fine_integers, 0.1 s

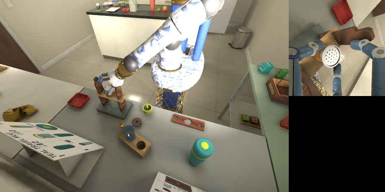R 393 -271 198, 2 -71 -71, -87 -36 33, 60, tips 0 -38 147, 33 19 147, -33 20 147. Base. Camera 799 148 679, -62 -29 -73, -37 93 -5
39339,-27072,19822,20954,-12192,5309,5993,0,-3801,14685,3258,1904,14675,-3260,1981,14706,0,0,0

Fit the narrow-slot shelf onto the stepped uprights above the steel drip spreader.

39329,-26400,21349,20954,-12192,5310,6930,0,-4451,14685,3855,2252,14673,-3910,2232,14706,16,5,0
